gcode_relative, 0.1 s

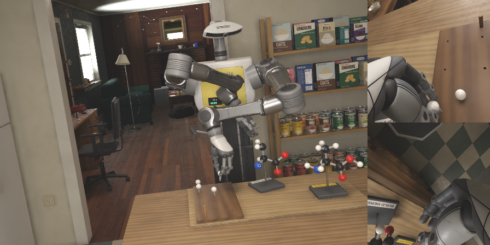R 330 129 215, 80 47 -39, -54 27 -79, 13, tips 16 36 134, 26 65 136, 7 65 136, -11 43 71. L 543 -13 110, -16 -17 -97, -67 -71 23, 13, tips 16 -35 134, 25 -64 135, 6 -64 135, -11 -46 61. Base. Camera 2174 164 648, -97 -18 -19, -16 98 -12

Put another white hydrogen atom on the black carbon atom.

T1 G91 G1 X9.0 Y0.1 Z1.2 A-0.5 B-0.2 C1.5 S13.6
T2 G91 G1 X5.6 Y15.3 Z5.2 A-2.0 B2.0 C2.5 S0.0
